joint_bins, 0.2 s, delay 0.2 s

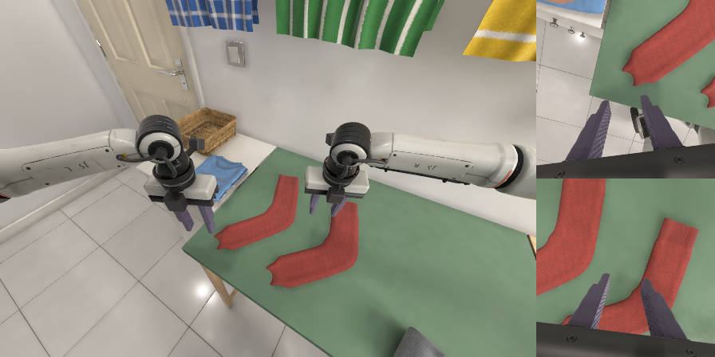R joints 84 38 -92 105 -106 84 77, 482 -156 886, 17 -4 -98, -14 -99 2, 48. L joints 81 44 -85 112 -96 91 61, 418 171 906, 0 0 -100, -11 -99 0, 46. Torso joints 370. Base. Head 0 45. Camera 151 0 1342, 71 0 -71, 0 -100 0

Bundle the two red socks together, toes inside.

125 113 128 102 120 119 122 89 123 121 126 121 123 125 144 87 128 128 128 128 128 128
